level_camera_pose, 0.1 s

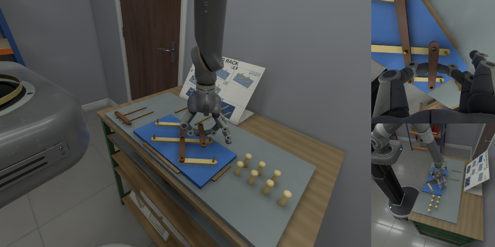R 86 403 531, 5 100 0, 100 -5 3, 13, tips 0 -20 157, 30 94 176, 0 16 159, -30 95 177. Base. Camera 493, 4 56 83, 100 -6 0
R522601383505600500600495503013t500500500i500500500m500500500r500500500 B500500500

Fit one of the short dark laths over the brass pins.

R526602378505600500600495501000t500512493m500479488r500501500
